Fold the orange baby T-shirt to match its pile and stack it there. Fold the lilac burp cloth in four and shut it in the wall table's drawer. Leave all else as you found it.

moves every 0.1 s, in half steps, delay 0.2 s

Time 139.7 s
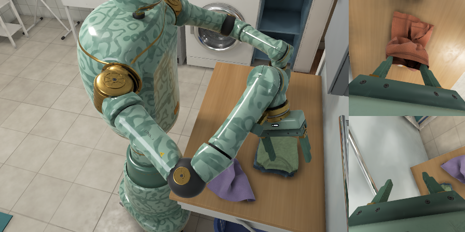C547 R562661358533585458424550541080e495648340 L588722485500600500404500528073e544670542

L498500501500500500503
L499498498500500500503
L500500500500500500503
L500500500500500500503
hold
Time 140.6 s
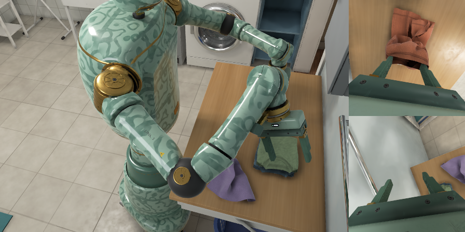C547 R562661358533585458424550541080e495648340 L588722486500600500404500528073e544670543

L498494494503500498500
L497486487508500497500
L495484481509500498503
L495484481509500498503
L494488479510500497500
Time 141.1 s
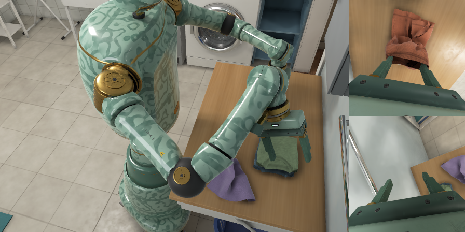C547 R562661358533585458424550541080e495648340 L588721484502600503404501528073e546669541

L494486479510500497497
L492490476510500497500
L492494473510500497500
L492500471510500497500
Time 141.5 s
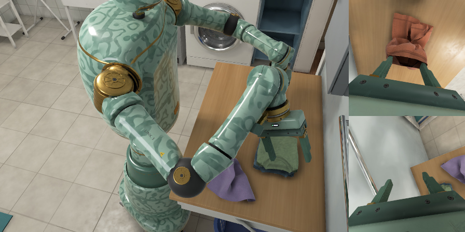C547 R562661358533585458424550541080e495648340 L587718480503599510404500528073e548667535

L492504471510500497500
L490508467510500497500e505508458
L489512466512500496503
L487518464512500496500
